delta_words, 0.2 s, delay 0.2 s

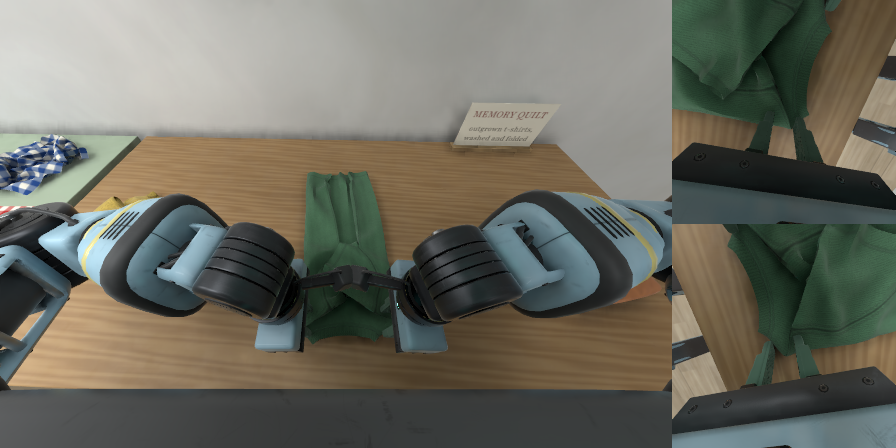R 90 402 106, -13 99 6, 1 -6 100, 28. L -53 400 106, 14 99 5, -1 5 -100, 28. Base. Head 0 52. Camera 1225, 0 79 62, 100 0 0

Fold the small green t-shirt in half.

R down 3 tipaway 0 L left 5 down 3 B500500500 E501500
